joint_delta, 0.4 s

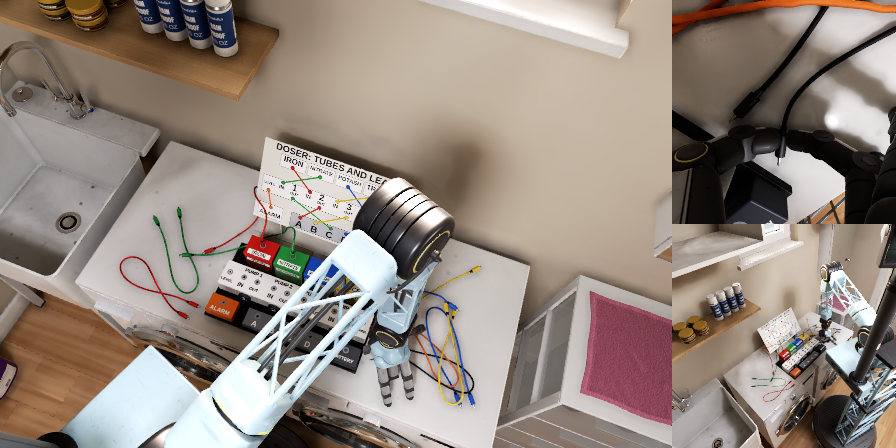R joints 4 63 -5 117 -107 -2 -138, 558 -86 6, -2 -4 -100, -51 -86 4, 4, tips 0 -16 156, 30 115 165, 0 12 158, -30 112 168. Torso joints 764. Base. Camera 169 -161 1401, 39 28 -88, 64 -76 5

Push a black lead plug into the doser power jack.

R499498499501500500500496t500509496i500488508m500486493r500495503 B500500500
